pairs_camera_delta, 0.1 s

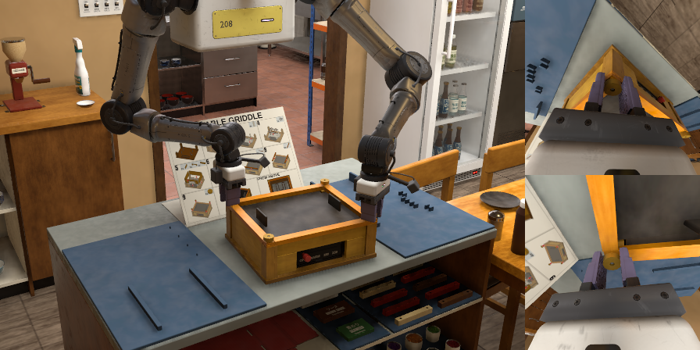R -89 64 1720, 1 92 39, 49 33 -80, 24. L 281 100 1632, 0 92 38, -55 32 -77, 25. Base. Camera 846, 0 -92 -38

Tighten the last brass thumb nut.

R: position x=+0 y=+1 z=+0 rotation rx=+0.2 ry=+26.1 rz=+11.4 grip=-24 | L: position x=+1 y=+0 z=+0 rotation rx=+0.0 ry=+26.8 rz=+11.1 grip=-25
